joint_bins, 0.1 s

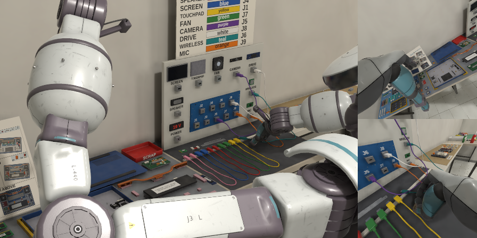R joints 113 61 -102 92 31 -58 138, 886 -483 17, 53 19 -82, 36 -93 1, 0, tips 24 46 133, 28 68 135, 9 54 88. L joints 129 77 -55 110 86 -98 30, 609 460 482, 0 0 -100, -100 0 0, 119, tips 21 14 152, 30 -130 154, 6 -130 154. Torso joints 380. Base. Camera -397 959 887, 72 -58 -38, -63 -78 1

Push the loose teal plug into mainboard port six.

132 124 125 120 132 132 125 24 128 128 127 128 128 128 128 128 128 130 127 129 127 128 126 128 255 128 128 128 128 128 128 128 128 128 125 128 128 128
